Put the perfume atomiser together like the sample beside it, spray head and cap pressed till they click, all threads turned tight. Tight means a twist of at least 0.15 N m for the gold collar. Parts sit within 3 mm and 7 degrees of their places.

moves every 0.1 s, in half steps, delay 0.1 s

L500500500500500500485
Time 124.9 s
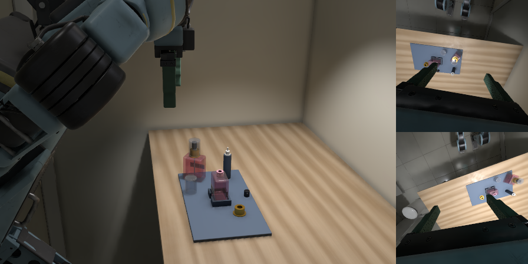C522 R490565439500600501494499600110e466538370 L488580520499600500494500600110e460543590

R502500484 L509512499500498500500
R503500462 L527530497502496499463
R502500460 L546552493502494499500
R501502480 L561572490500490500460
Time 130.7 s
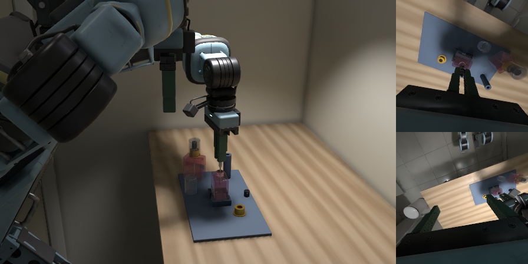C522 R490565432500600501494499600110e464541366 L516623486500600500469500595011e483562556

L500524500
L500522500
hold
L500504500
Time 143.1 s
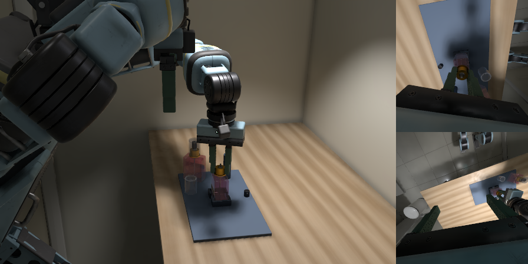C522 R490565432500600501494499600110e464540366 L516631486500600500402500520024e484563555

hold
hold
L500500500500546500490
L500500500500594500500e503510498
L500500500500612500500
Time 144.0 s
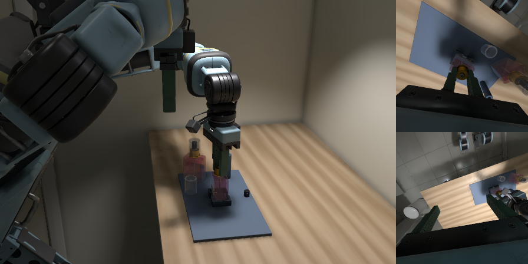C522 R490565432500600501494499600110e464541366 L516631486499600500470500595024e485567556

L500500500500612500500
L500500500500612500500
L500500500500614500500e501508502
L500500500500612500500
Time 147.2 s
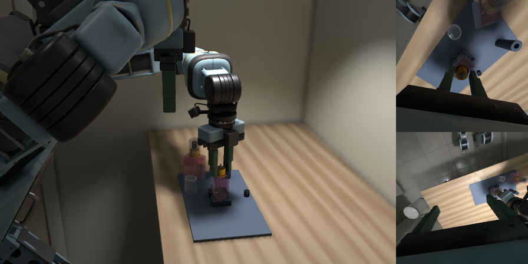C522 R490565432500600501494499600110e464540366 L516631486500600500572500569035e485571556

L500500500500394500500e502492499
L500500500500394500500
L500500500500394500500e498486497
L500498500500392500500
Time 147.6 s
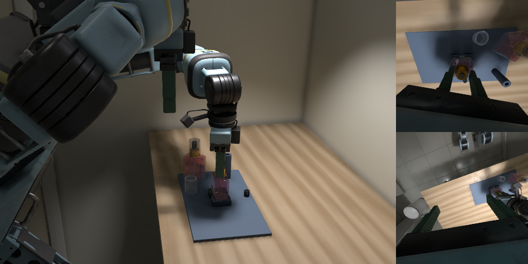C522 R490565432500600501494499600110e464541366 L516631486499600500501500600035e485569556

L500500500500392500500
L500500500500396500500e497486499
L500500500500418500500
L500500500500444500483
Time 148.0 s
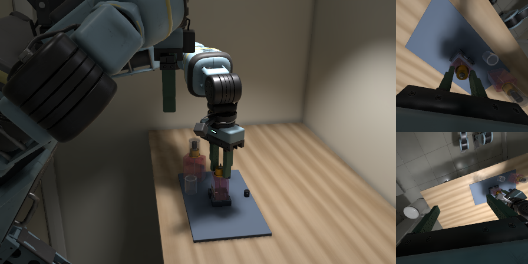C522 R490565432500600501494499600110e464540366 L516631486499600500431499573035e485566555

L500502500500470500500
hold
hold
hold
hold
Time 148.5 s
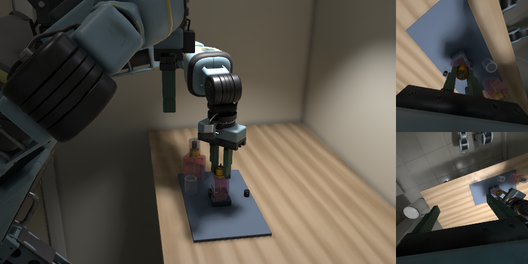C522 R490565432500600501494499600110e464540366 L516631486499600500419499559024e484565555

L500500500500500500490
L500500500500508500500
L500500500499546498500
L500500500500586500500e502506499
L500500500500606500500
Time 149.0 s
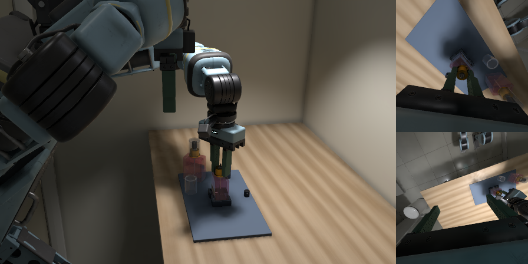C522 R490565432500600501494499600110e464540366 L516631486499600500435499576024e485566556

L502500499500608500500
L500500500500608500500e501512502
L500500500500608500500
L500500500500608500500e501506502
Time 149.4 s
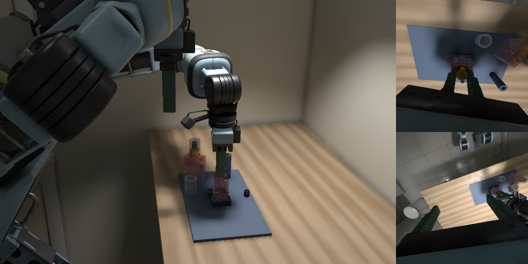C522 R490565432500600501494499600110e464540366 L516631486499600500509500600024e485569556

L501500502500610500500
L500500500500608500500
L500500500500608500500e502508499
L503500501500608500500
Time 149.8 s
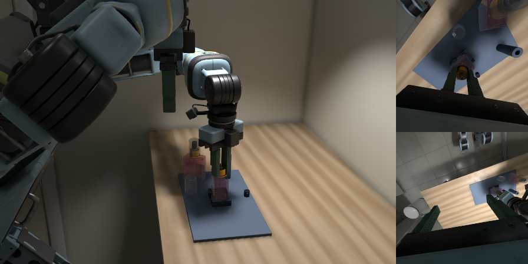C522 R490565432500600501494499600110e464541366 L516631486499600500578501562024e485571556

L503500501500610500500e500502500
L501500502502610499500
L500500500502608499500
L500500500500608500500
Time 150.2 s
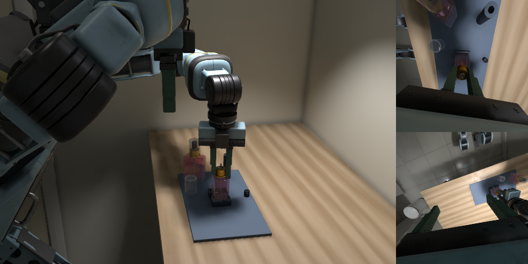C522 R490565432500600501494499600110e464540366 L516631486499600500599501486024e485572556

L501500502500608500500e502506499
L501500502500610500500
L501502502502610499500e500502500
L500502500502610499500
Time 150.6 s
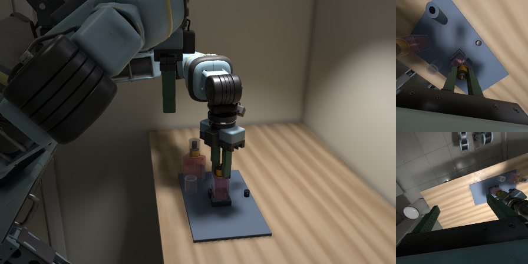C522 R490565432500600501494499600110e464541366 L516632486499600500559501419024e486574557

L500502500500604500500
L500502500501582502500e501502497
L500502500501558502500
L498502501502542499500
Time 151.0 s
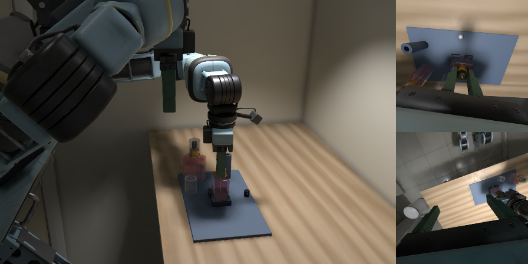C522 R490565432500600501494499600110e464541366 L516632486499600500494500400024e486575556

L499502503500530500500
L501502502501526502500
L501502502501526502500
L500502500503526501500
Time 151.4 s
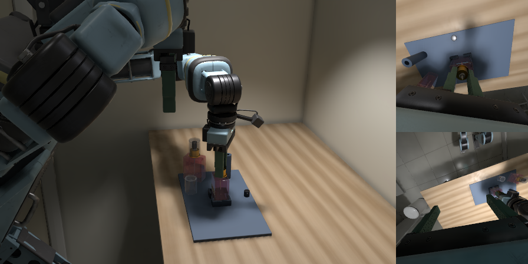C522 R490565432500600501494499600110e464540366 L516632486499600500471500404024e486576557

L500502500502526499500
L502502499502526499500
L503502501500524500500
L501502502500518500500e500494500
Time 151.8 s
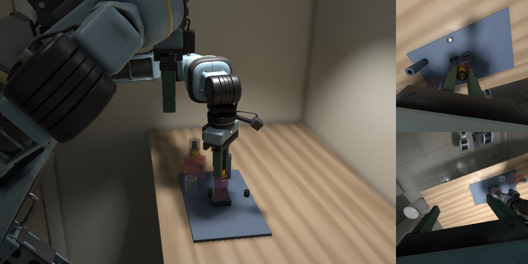C522 R490565432500600501494499600110e464540366 L516632486499600501454500411024e486576556

L501502502500512500500
L500502500502510499500
L501502502502510499500
L501502502500510500500
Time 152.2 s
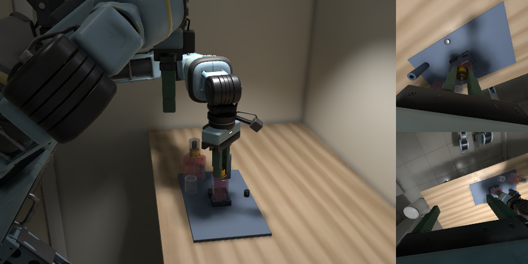C522 R490565432500600501494499600110e464541366 L516632486499600501446500416023e486576556

L501502502500510500500
L501502502500510500500
L500500500500500500500
hold
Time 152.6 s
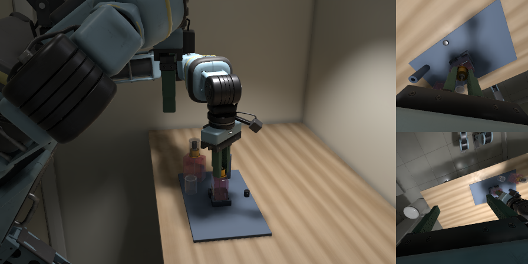C522 R490565432500600501494499600110e464541366 L516632486499600500441500419023e486576557

hold
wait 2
L500500500500498500515
hold
hold
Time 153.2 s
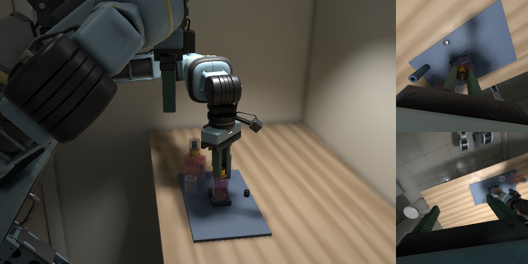C522 R490565432500600501494499600110e464541366 L516632486499600500443500418023e486576557

hold
hold
hold
L500478500
L504456502501496502497
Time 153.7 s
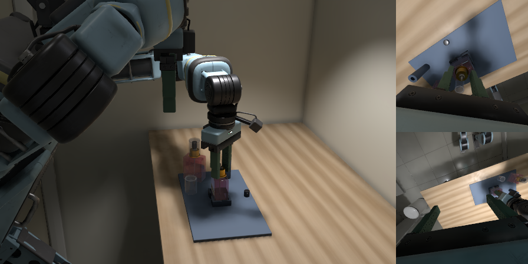C522 R490565432500600501494499600110e464541366 L516631486499600500443500418038e486576557

L527448508500468500500
L550460514500438500500e499478488
L563488518500420500500e502486482
L562522517500414500500e503508483
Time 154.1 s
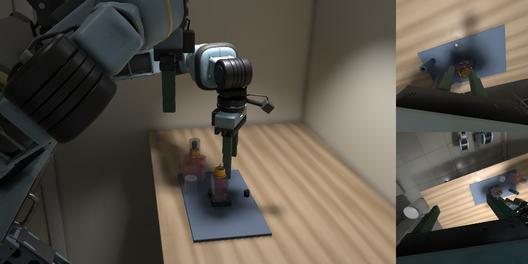C522 R490565432500600501494499600110e464541366 L524622488499600500471500404035e485571555

L548546514500414500500e506520484
L534560511500414500500
L521566506502418499500
L511570502502426499500
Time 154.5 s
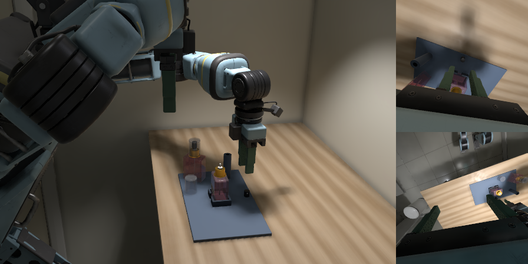C522 R490565432500600501494499600110e464541366 L533632491499600500535501406035e486575552

L506558501499448498500
L503540501499470498500
L500518500500486500500
hold
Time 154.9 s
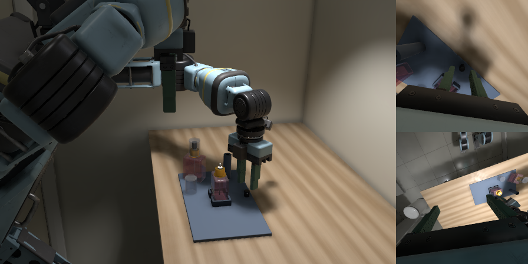C522 R490565432500600501494499600110e464541366 L534643491499600500564501423035e487581552

hold
L500514500500502500493e498498501
L500530500500500500489
L500532500502500499500
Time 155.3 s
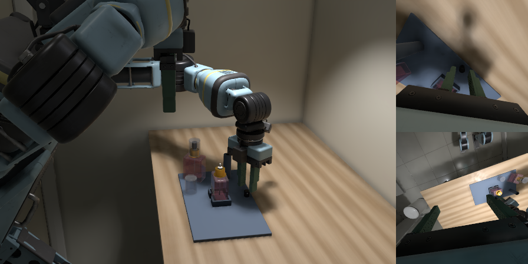C522 R490565432500600501494499600110e464541366 L534646491499600500564501424024e487582551

L500526500
L500514500
hold
hold
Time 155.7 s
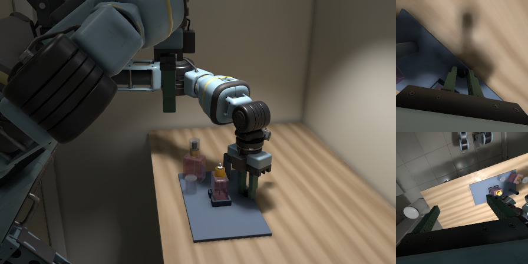C522 R490565432500600501494499600110e464541366 L534650491499600501565501424024e487584551

L500500500500500500476
hold
hold
hold
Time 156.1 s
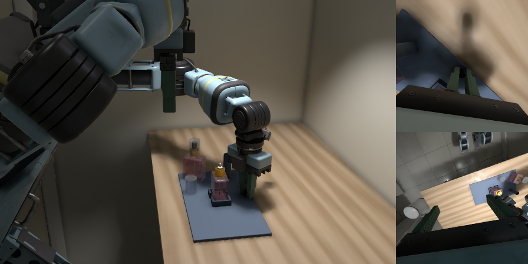C522 R490565432500600501494499600110e464541366 L534650491499600501565501424014e487584551

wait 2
L500478500
L500456500498502501500
L494434499498514501500
L489424498500530500500
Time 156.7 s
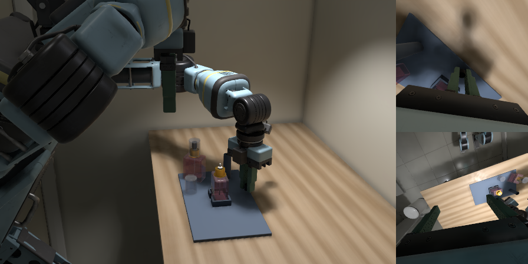C522 R490565432500600501494499600110e464541366 L534644491499600500563501422014e487582551

L485428496500552500500e497462507
L478442493500570500500e497468507
L474454493500580500500e497472507
L471462493500582500500
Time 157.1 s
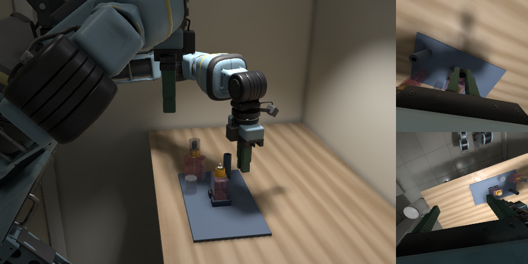C522 R490565432500600501494499600110e464541366 L530630490499600500525500403014e486575553

L467468491500582500500
L462474490501582502500
L456476488501580502500e497490509
L453482488500576500500e496488512
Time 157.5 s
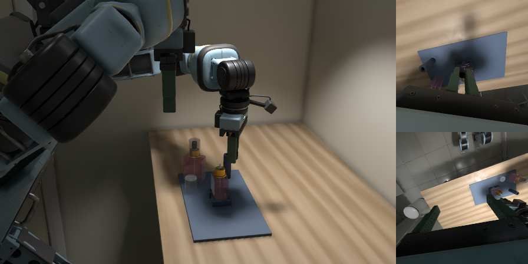C522 R490565432500600501494499600110e464541366 L522623488499600501465500406014e486572555

L466498492500556500500
L481510496499532503500
L493512497499514503500
hold
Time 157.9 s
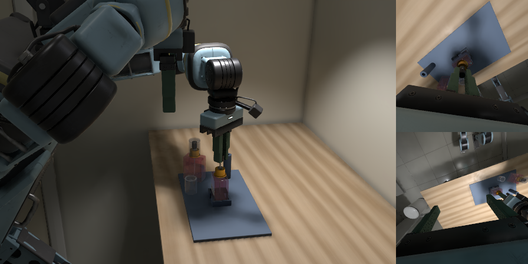C522 R490565432500600501494499600110e464541366 L516623486499600500434499425014e485571556

hold
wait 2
L499502498
L499504498
L500506500
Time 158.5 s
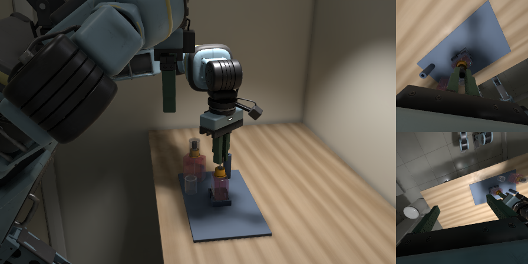C522 R490565432500600501494499600110e464541366 L516623486499600500434499425014e485572556

L500506500
L500508500
L500506500
hold
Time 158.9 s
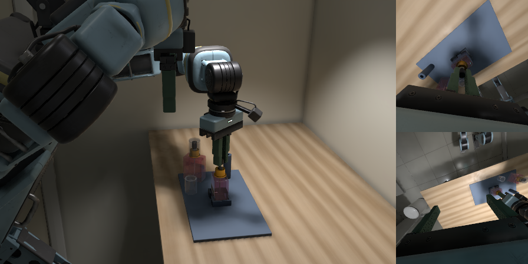C522 R490565432500600501494499600110e464541366 L516624486499600500434500425014e485572556

hold
L500512500
L500518500
L501524502
L501528502500500500500
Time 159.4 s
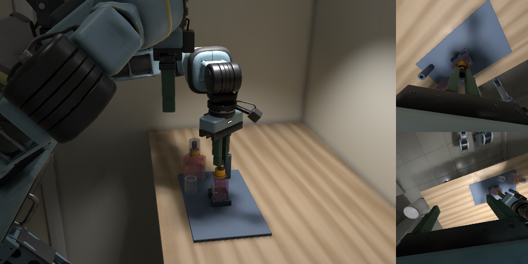C522 R490565432500600501494499600110e464541366 L516625486499600500434500425014e485573556

L501528502
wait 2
L501532502
L501538502
L501538502
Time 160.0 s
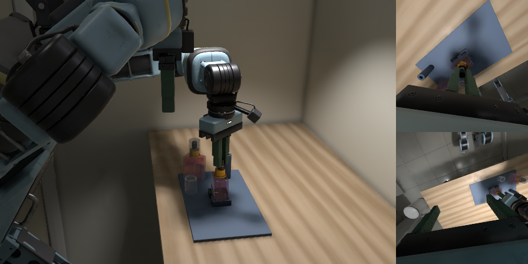C522 R490565432500600501494499600110e464541366 L516625486500600500434500425014e485573557

hold
L499530503
hold
L501526502
L501512502
L500498500
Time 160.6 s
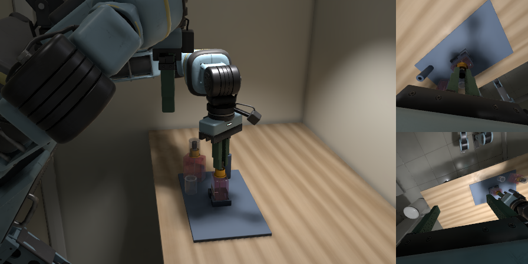C522 R490565432500600501494499600110e464541366 L516626486500600500434500425014e486574557

L500496500
L500494500
hold
hold
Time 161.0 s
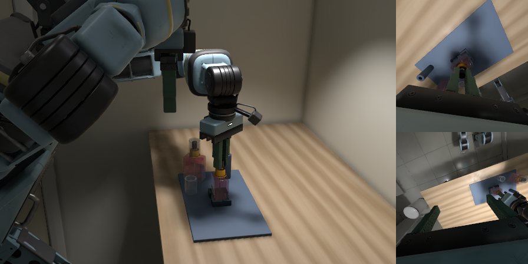C522 R490565432500600501494499600110e464541366 L516626486499600500434500425014e486574556

hold
L500502500
L500504500500500500514
hold
hold
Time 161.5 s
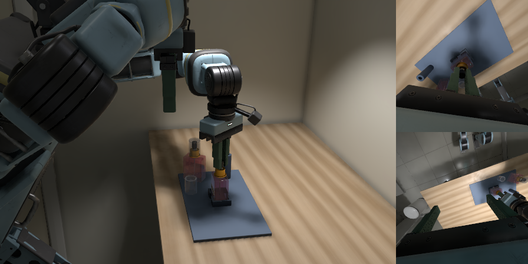C522 R490565432500600501494499600110e464541366 L516626486499600500434500425016e486574556

hold
hold
hold
L497480502500492500504e498484501
L491460504500478500513e497470502
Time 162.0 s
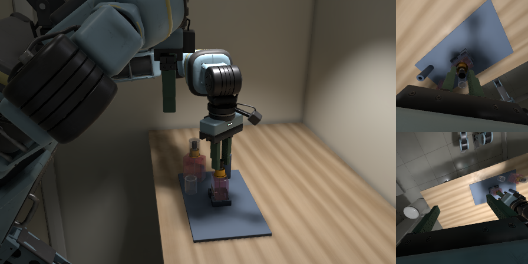C522 R490565432500600501494499600110e464541366 L516626486499600500434500424028e486574556

L471468514500450500500e493474522
L453490524500426500507e490486538
L451510528500414500500e489496541
L456520524500412500504e492502534
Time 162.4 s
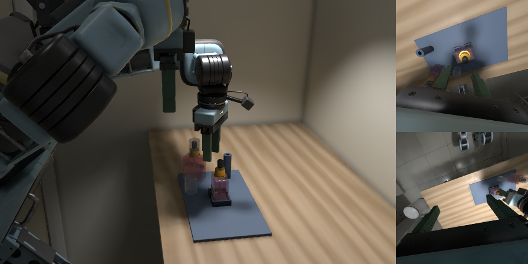C522 R490565432500600501494499600110e464541366 L509621489499600500470500404048e484569561

L458528521500412500500e491504530
L462534518501414502500e494504523
L468544517501412502500
L476550514500418500500
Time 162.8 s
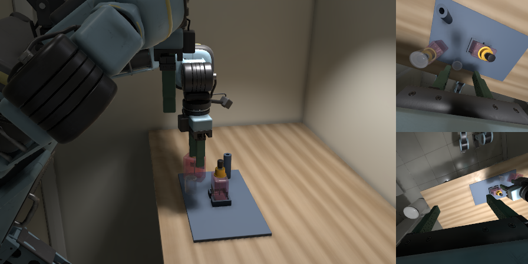C522 R490565432500600501494499600110e464541366 L500627494499600501535501406052e482570568

L487546509500440500500
L495534503500464500500
L497518499500482500500
hold
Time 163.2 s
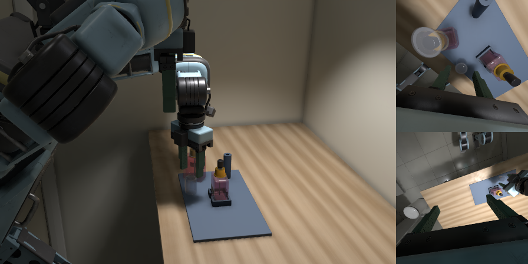C522 R490565432500600501494499600110e464541366 L497636495499600500568501427052e482574570

hold
L501500502500500500500
L501504502500500500494
L500522500
L498542501500500500495e502516499
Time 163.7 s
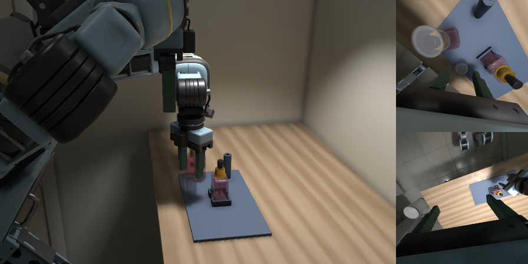C522 R490565432500600501494499600110e464541366 L497636496499600500569501428046e482575570

L498546501
L498538501
L500522500
hold
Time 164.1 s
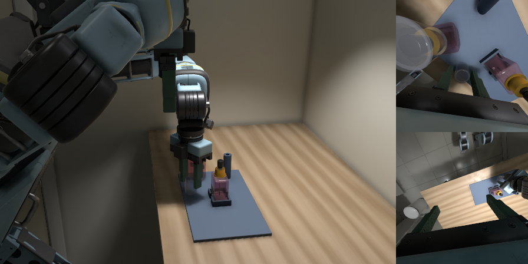C522 R490565432500600501494499600110e464541366 L497645496499600500569501428041e482578570

hold
L500500500500500500484
hold
hold
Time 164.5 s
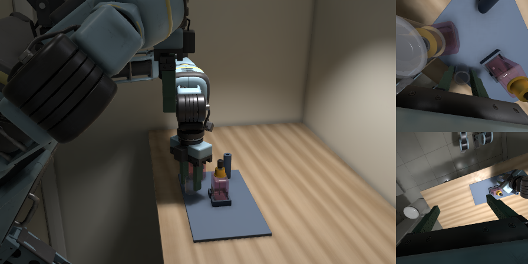C522 R490565432500600501494499600110e464541366 L497646496499600500569501428031e482579570

hold
hold
L500500500500500500492
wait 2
L500478500
L500452500
L500424500
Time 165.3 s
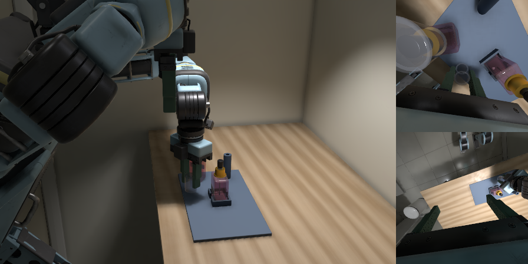C522 R490565432500600501494499600110e464541366 L497643496499600500569501428031e482578570

L502408499e496448501
L513402494e494442492
L526406485
L550424474
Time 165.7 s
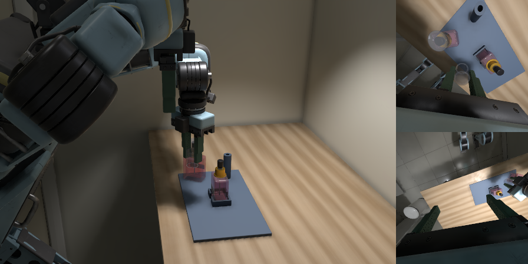C522 R490565432500600501494499600110e464541366 L499624495499600500569501428031e481568570

L568448464
L569480463
L559504470
L537524483
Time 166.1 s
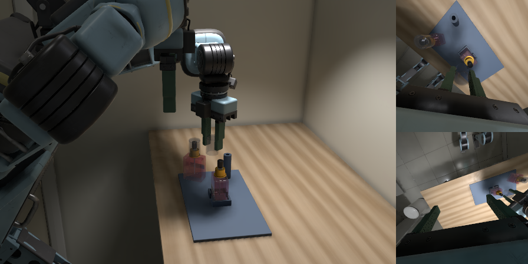C522 R490565432500600501494499600110e464541366 L513615488499600501569501428031e483564560

L514536493e504514492
L502538499e503512501
L500530500
L500520500
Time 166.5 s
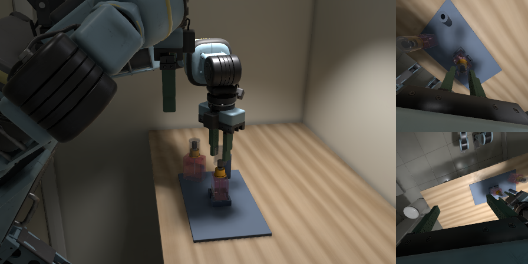C522 R490565433500600501494499600110e464540366 L516621486499600500569501428031e485567556

L500508500
hold
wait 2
L502500499
L502502499
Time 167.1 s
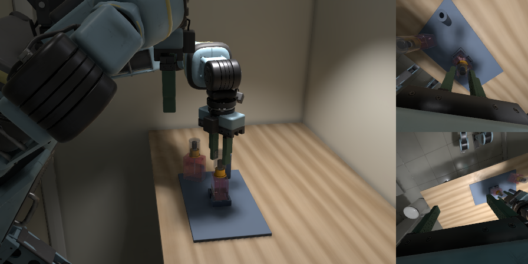C522 R490565432500600501494499600110e464540366 L516623486499600500569501428031e485568557

L502506499
L500508500
L500508500
L500510500
L500500500
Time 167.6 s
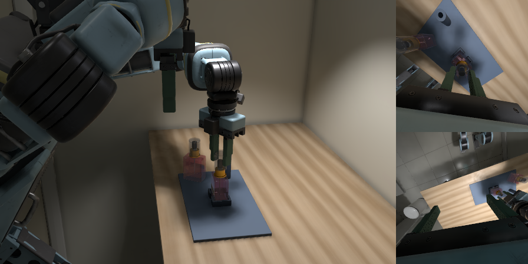C522 R490565432500600501494499600110e464540366 L516624486499600500569501428031e485569556

hold
hold
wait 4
L498498501
hold
